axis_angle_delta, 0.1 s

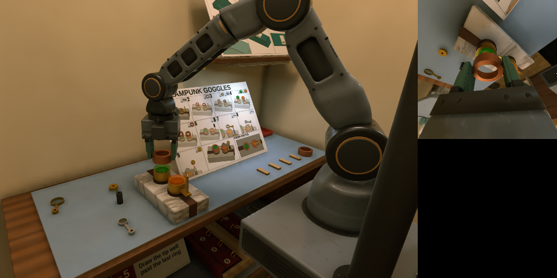R 466 218 984, 0 0 -100, -67 -74 0, 54. Base. Camera -129 553 1291, 71 -60 -36, -64 -77 3

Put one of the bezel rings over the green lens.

position: 0.1 0.2 -0.9; rotation: -0.32 -0.68 0.66 0.4; gripper: 4.2
base: 0.0 0.0 0.0
